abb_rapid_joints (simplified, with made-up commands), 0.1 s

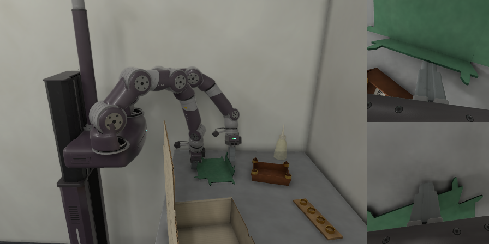R joints -36 45 38 78 61 20 -27, 368 115 17, -6 33 -94, -6 94 33, 0. L joints 2 62 16 63 29 42 -19, 560 133 43, 1 -32 -95, -8 94 -32, 0. Torso joints 788. Base. Camera 326 -1041 658, -1 94 -33, 100 0 -1
T_ROB_R: MoveAbsJ [-35.9,45.1,37.8,78.4,61.4,19.9,-26.7], v10, fine, tool0;
T_ROB_R: g_MoveTo 0.0;
T_ROB_L: MoveAbsJ [1.8,62.2,16.4,63.4,29.1,41.8,-19.4], v10, fine, tool0;
T_ROB_L: g_MoveTo 0.0;
Set_torso [787.7];
Set_base [0.0,0.0,0.0];

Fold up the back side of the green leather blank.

T_ROB_R: MoveAbsJ [-35.9,45.0,37.9,78.4,61.6,19.6,-26.8], v20, fine, tool0;
T_ROB_L: MoveAbsJ [1.7,60.4,18.3,65.9,30.4,40.0,-21.1], v100, fine, tool0;
Set_base [0.2,0.1,0.0];
